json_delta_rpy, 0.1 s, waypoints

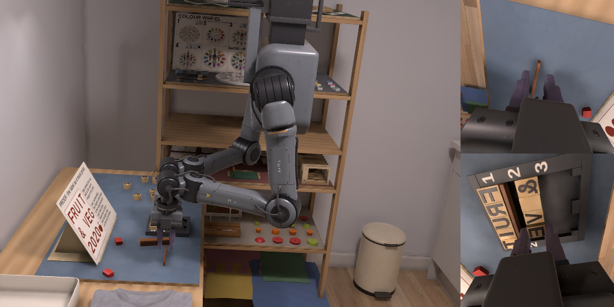R 354 10 49, 0 0 -100, -100 -6 0, 27. L 330 230 88, 0 0 -100, 100 6 0, 26. Base. Camera 158 1669 920, -1 -94 -33, -100 -2 8

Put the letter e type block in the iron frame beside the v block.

{"right": {"position": {"x": 0.1, "y": -2.2, "z": -3.0}, "rotation": {"roll": 0.0, "pitch": -0.1, "yaw": 0.0}, "grip": 0.18}, "left": {"position": {"x": -0.5, "y": -0.2, "z": 0.1}, "rotation": {"roll": -0.1, "pitch": -0.1, "yaw": -0.5}}, "base": {"forward": -0.3, "left": 0.4, "turn_left": 0.0}}
